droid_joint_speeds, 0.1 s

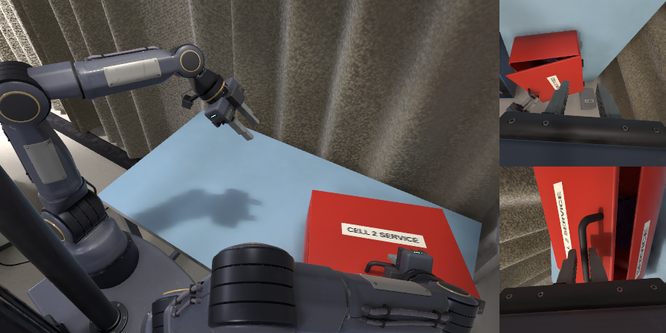R joints 39 8 -10 92 38 63 -8, 434 -463 229, 60 37 -71, -62 -34 -71, 17. L joints -77 22 -57 88 25 56 122, 464 -36 364, 37 -52 -77, 91 38 17, 40. Torso joints 515. Base. Camera -14 -437 868, 53 45 -72, 65 -76 0

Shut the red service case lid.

[0.08, 0.09, -0.02, 0.05, 0.14, -0.01, -0.21, 0.85, 0.00, 0.00, 0.00, 0.00, 0.00, 0.00, 0.00, 0.64, 0.000, 0.000, 0.000, 0.00]
